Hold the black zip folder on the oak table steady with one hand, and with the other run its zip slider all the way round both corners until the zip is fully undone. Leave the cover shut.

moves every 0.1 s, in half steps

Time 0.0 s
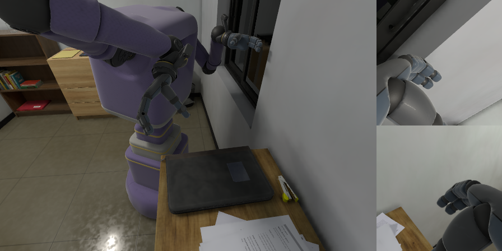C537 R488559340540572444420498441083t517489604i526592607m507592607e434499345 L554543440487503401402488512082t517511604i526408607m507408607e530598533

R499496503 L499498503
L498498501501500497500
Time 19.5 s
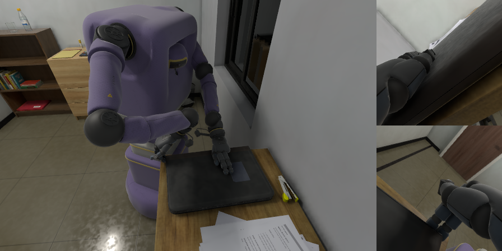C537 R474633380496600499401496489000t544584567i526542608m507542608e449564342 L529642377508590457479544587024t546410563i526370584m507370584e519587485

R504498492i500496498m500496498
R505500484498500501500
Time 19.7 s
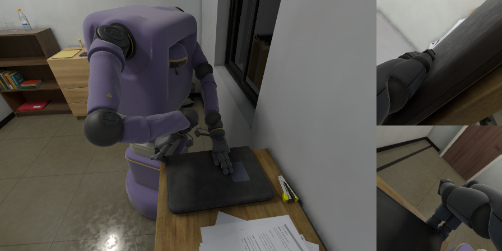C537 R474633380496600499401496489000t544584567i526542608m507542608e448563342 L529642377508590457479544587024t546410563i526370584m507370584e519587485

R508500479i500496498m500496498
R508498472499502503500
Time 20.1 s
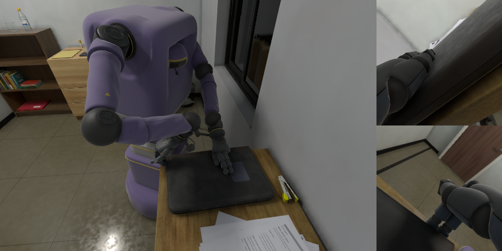C537 R475633374494600499401494490000t544584567i526541607m507541607e447562341 L529642377508590457479544587024t546410563i526370584m507370584e519587485

R511498455499500503500
R513498448499502503500 Li500508508m500508508
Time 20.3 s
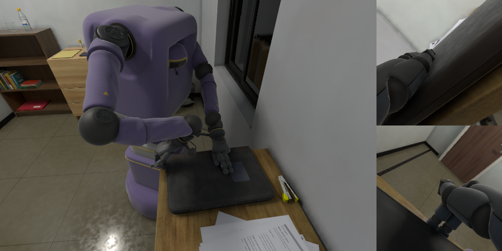C537 R475633370493600498401493489000t544584567i526541607m507541607e447561341 L529642377508590457479544587024t546410563i526370585m507370585e519587485

R514498443499502503500 Li500507508m500507508
R513498441499502504500
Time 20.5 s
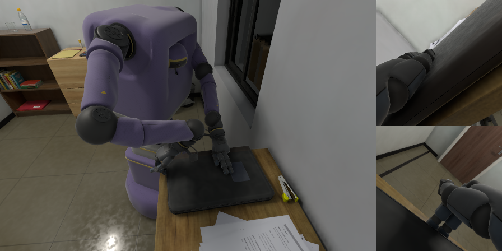C537 R476634364491600498401491490000t544584567i526541607m507541607e446560340 L529642377508590456479544587024t546410563i526370585m507370585e519587485

R515498441499502504500 Li500508508m500508508
R514498439499502503500i500495498m500495498 Li500510510m500510510
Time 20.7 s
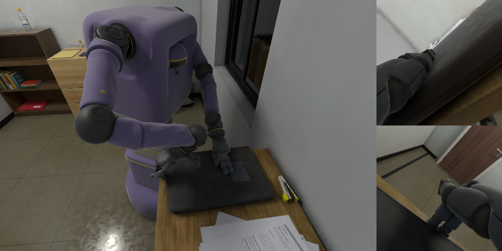C537 R477634358489599498401489491000t544584567i526541607m507541607e446559340 L529642377508590457479544587024t546410563i526370585m507370585e519587485

R514498439499500503500
R514498439497498503500 Li500508508m500508508
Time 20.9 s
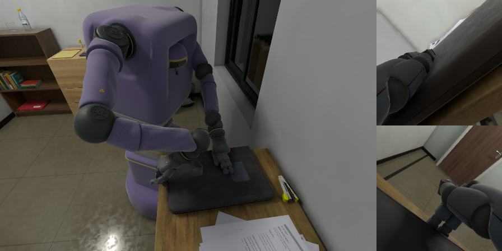C537 R478634353488599498401488491000t544584567i526541607m507541607e446558340 L529642377508590456479544587024t546410563i526370585m507370585e518587485

R514498443497496505500
R512498446499490504500
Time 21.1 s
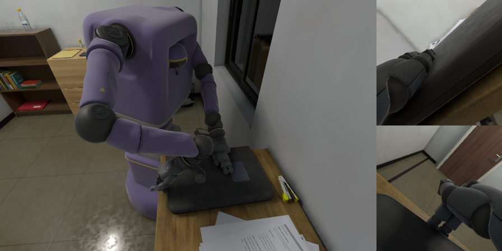C537 R479634345485599497402485490000t544584567i526541607m507541607e447558340 L529642376508590456479544587024t546410563i526370585m507370585e518587485

R514498450499484503500m500495497 Li500507508
R513498454498484501500i500495497
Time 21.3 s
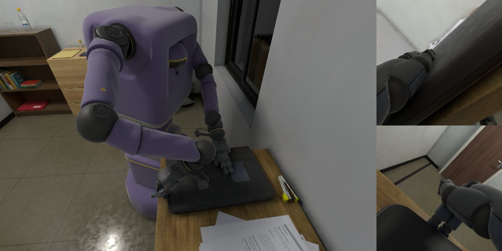C537 R480634340484599496403483485000t544584567i526541607m507541607e447558340 L529642377508590456479544587024t546410563i526370585m507370585e519587485

R511498461500486500500
R511498467500488500500
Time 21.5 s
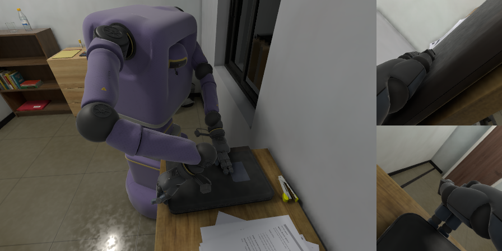C537 R480634335483598496404483480000t544584567i526541607m507541607e448557340 L529642377508590457479544587024t546410563i526370584m507370584e519587485

R510498472500488500500
R510498478500486500500
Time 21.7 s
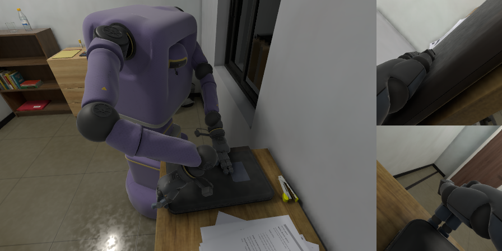C537 R481634332483598495405482476000t544584567i526540607m507540606e448557340 L529642377508590457479544587025t546410563i526370584m507370584e519587485

R508498485500480500500 Li500508508
R508498487498470501500
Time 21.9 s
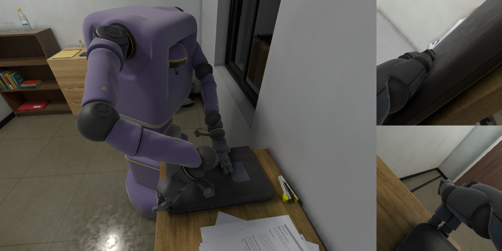C537 R481634330482598494407482470000t544584567i526540606m507540606e448557340 L529642377508590457479544587024t546410563i526370584m507370584e519587485

R507498489497464499500
R510498491499462498500
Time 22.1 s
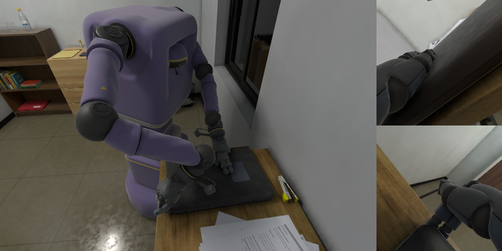C537 R481634329483598491411481458000t544584567i526540606m507540606e447556339 L529642376508590457479544587024t546410563i526370584m507370584e519587485

R510498493500462500500i500496498m500496498
R511498495500462500500
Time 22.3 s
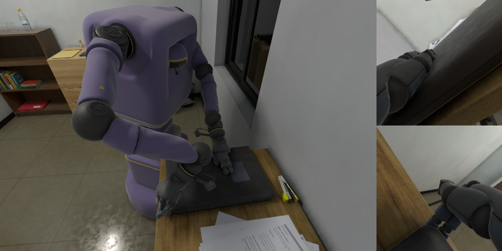C537 R482634328484598490416481449000t544584567i526540606m507540606e446556339 L529642377508590457479544587024t546410563i526370584m507370584e519587485

R513498494500462500500
R513498496499460498500 Li500508509m500508509
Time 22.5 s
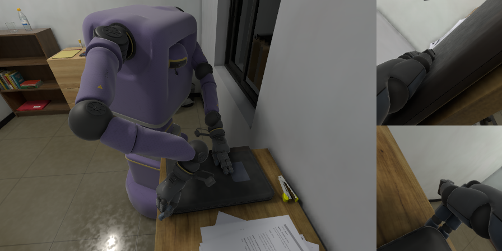C537 R482634327485598487426480436000t544584567i526540606m507540606e445555339 L529642377508590457479544587024t546410563i526370584m507370584e519587485

R513498496499460498500
R514498498500462500500
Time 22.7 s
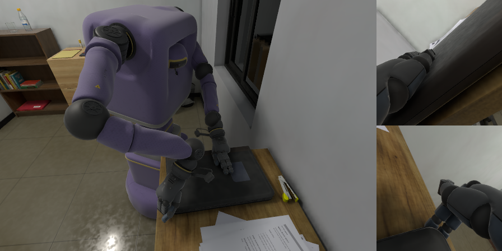C537 R483634326487598485436480426000t544584567i526541607m507541607e443554338 L529642377508590456479544587024t546410563i526370585m507370585e519587485

R516498499500462500500
R515498502500460500500 Li500507508m500508508
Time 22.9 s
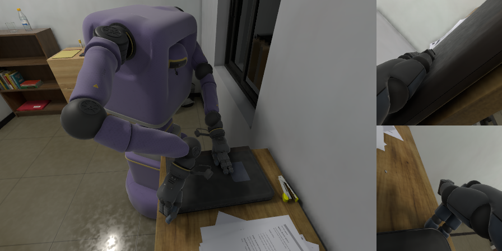C537 R485634325489598483447480418000t544584567i526541607m507541607e441553338 L529642377508590456479544587024t546410563i526370585m507370585e519587485

R513498502500460500500
R514498504502462499500i500495498m500495498 Lm500507508
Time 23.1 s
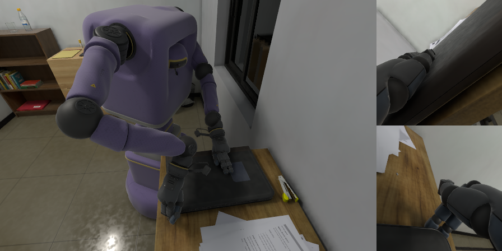C537 R486634325491598482459480411000t544584567i526541607m507541607e439553338 L529642377508590456479544587024t546410563i526370585m507370585e519587485

R516498503502462499500 Li500507507
R514498506500460500500 Li500508508m500508508
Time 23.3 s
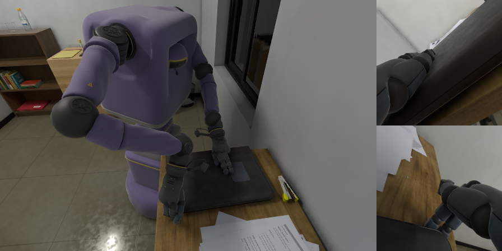C537 R487633324494598481471480406000t544584567i526541607m507541607e437552338 L529642377508590456479544587025t546410563i526370585m507370585e519587485

R514498506499462498500 Li500509509m500509509
R515500508500470500500 Li500508508m500508508
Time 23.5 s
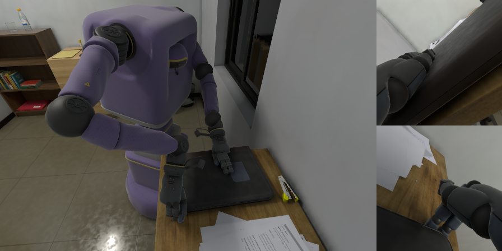C537 R488633324496598480482480404000t544584567i526541607m507541607e435551337 L529642377508590456479544587024t546410563i526370585m507370585e519587485

R515500508500478500500
R522498510500486500500
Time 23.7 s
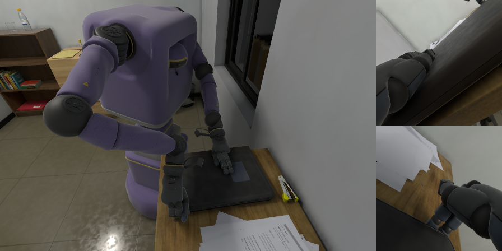C537 R490634325498598479492479402000t544584567i526540607m507540607e434551337 L529642376508590456479544587024t546410563i526370585m507370585e519587485

R529498512500490500500
R540498513500488500500
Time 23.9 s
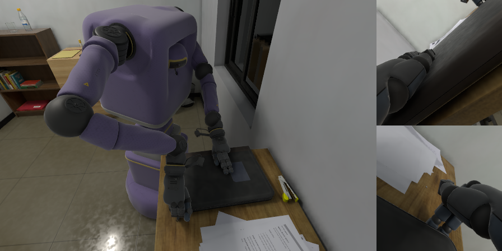C537 R491634325498598479495479402000t544584567i526541607m507541607e436551337 L529642377508590456479544587024t546410563i526370585m507370585e519587485

R547498515501486497500
R548498514501484497500i500495497m500494497
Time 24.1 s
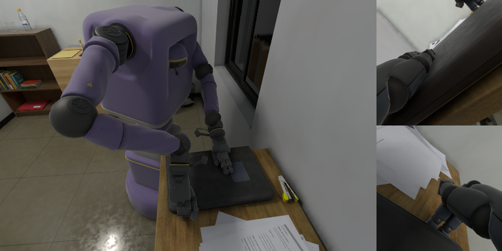C537 R495634325498598478499478402000t544584567i526541607m507541607e438552338 L529642376508590456479544587024t546410563i526370585m507370585e519587485

R553498515499486498500
R559498515499488496500i500494496m500494496
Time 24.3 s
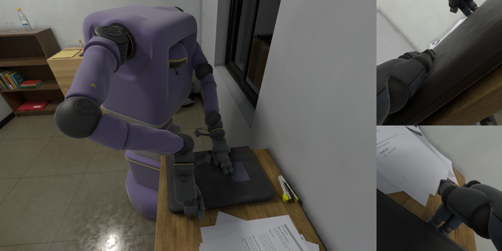C537 R501634326501598478505478403000t544584567i526541607m507541607e441552338 L529642377508590456479544587024t546410563i526370585m507370585e519587485

R562498516 Li500507508
R562498516501496497500
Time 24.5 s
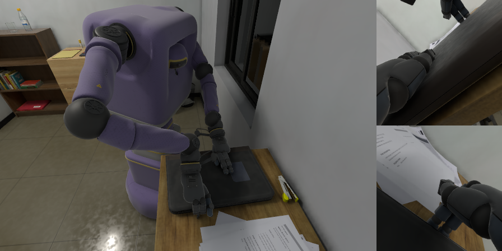C537 R507634327502597478507478403000t544584567i526540606m507540606e445554339 L529642376508590456479544587024t546410563i526370585m507370585e519587485

R564498518501498497500i500495497
R564496518501498496500
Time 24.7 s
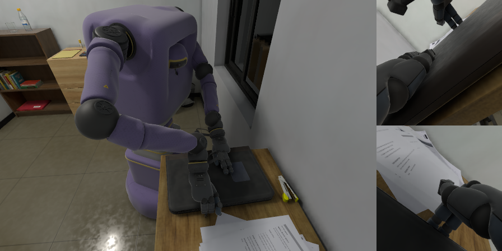C537 R512634328502597478508478403000t544584567i526540606m507540606e450555340 L529642377508590456479544587024t546410563i526370584m507370584e519587485

R564496518
R564498518501498497500
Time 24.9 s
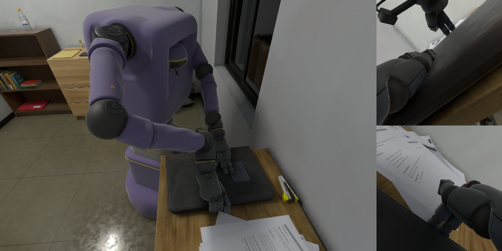C537 R518634328504597477508477403000t544584567i526540606m507540606e454556341 L529642377508590456479544587024t546410563i526370584m507370584e519587485

R564498518501498496500
R564496518i500495498m500495498
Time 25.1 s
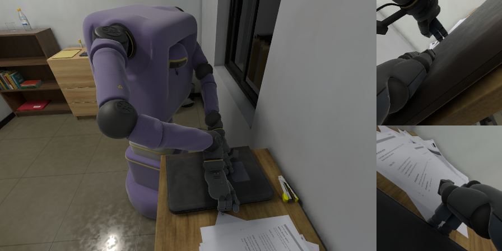C537 R526634330505597477508477403000t544584567i526540606m507540606e459558343 L529642377508590456479544587024t546410563i526370584m507370584e519587485

R562496518
R562498516501498497500
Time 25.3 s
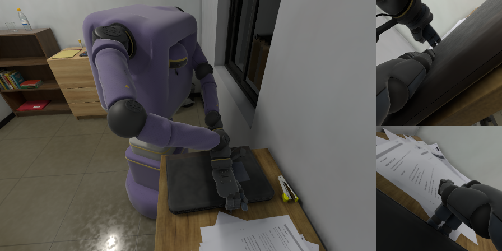C537 R532634331505597477508477403000t544584567i526541607m507541607e464559345 L529642377508590456479544587024t546410563i526370584m507370584e519587485

R560498517
R555498516499498496500
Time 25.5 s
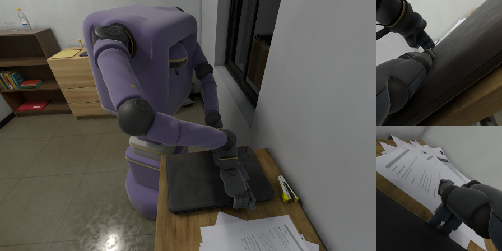C537 R537634331506597477508477403000t544584567i526540607m507540607e469559347 L529642377508590456479544587024t546410563i526370584m507370584e519587485

R549498516
R542498514i500496497
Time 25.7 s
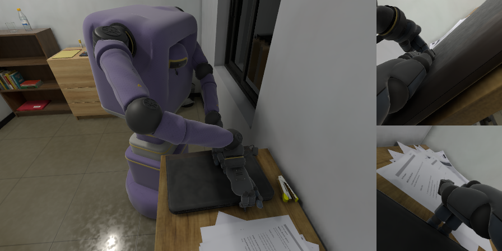C537 R543634332507597476508476403000t544584567i526540607m507540607e473560350 L529642377508590456479544587024t546410563i526370584m507370584e519587485

R536498514501498497500m500496497
R529498514501496497500 Li500508508
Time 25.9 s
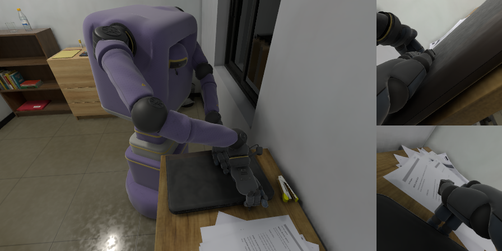C537 R546634332507597476508476403000t544584567i526540607m507540607e475561351 L529642377508590456479544587024t546410563i526370584m507370584e519587485

R525498513501494497500
R518496511
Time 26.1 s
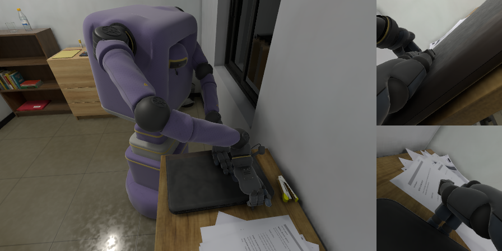C537 R548634333508597477509476403000t544584567i526541606m507541606e477561352 L529642377508590456479544587024t546410563i526370585m507370585e519587485

R512496511502496499500
Rm500495498
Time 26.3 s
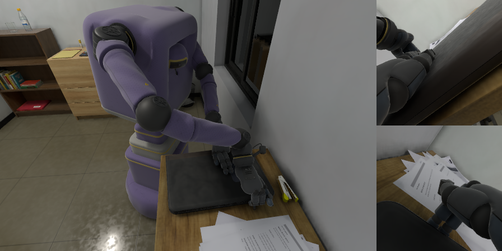C537 R550634333508597477510476403000t544584567i526541606m507541606e477561353 L529642376508590456479544587024t546410563i526370585m507370585e519587485

Ri500495498
hold
hold
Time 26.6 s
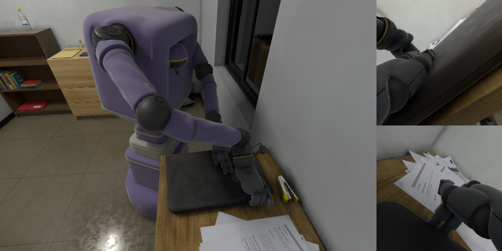C537 R550634333508597477511476403000t544584567i526541607m507541607e477561353 L529642376508590456479544587024t546410563i526370585m507370585e519587485

R505498509
R507500508
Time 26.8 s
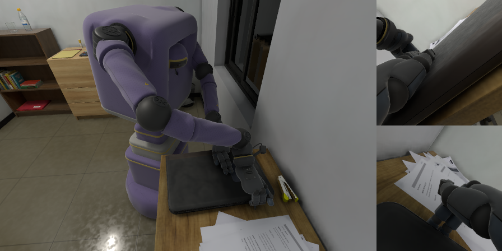C537 R550634333508597477510476403000t544584567i526541607m507541607e477561353 L529642376508590456479544587024t546410563i526370585m507370585e519587485

R511500509499496498500
R516500510499494498500
